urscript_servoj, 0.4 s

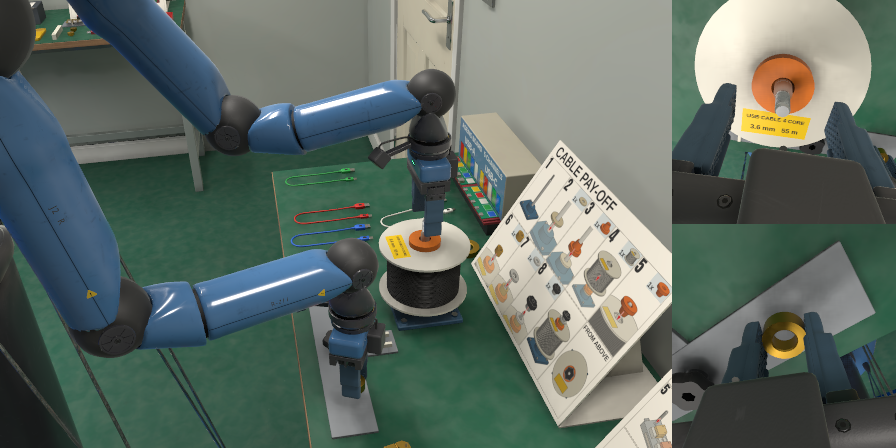R joints -16 2 89 0 -91 40, 431 -114 849, 0 0 -100, -41 -91 0, 31. L joints -13 30 76 0 -106 14, 595 94 1001, 0 0 -100, 1 -100 0, 70. Torso joints 802. Base. Camera 325 -858 1630, 10 83 -54, 99 -14 -4
servoj([-0.2824, 0.0320, 1.5525, -0.0003, -1.5881, 0.7011]) # right
rq_move(171) # right
servoj([-0.2319, 0.5254, 1.3298, -0.0023, -1.8536, 0.2385]) # left
rq_move(66) # left
set_torso([0.802])
set_base([0.000, 0.000, 0.0000])

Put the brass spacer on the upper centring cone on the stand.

servoj([-0.2935, 0.0397, 1.6409, -0.0004, -1.6851, 0.7122]) # right
rq_move(198) # right
servoj([-0.2286, 0.5343, 1.3823, -0.0024, -1.9169, 0.2351]) # left
set_base([0.000, 0.000, 0.0001])
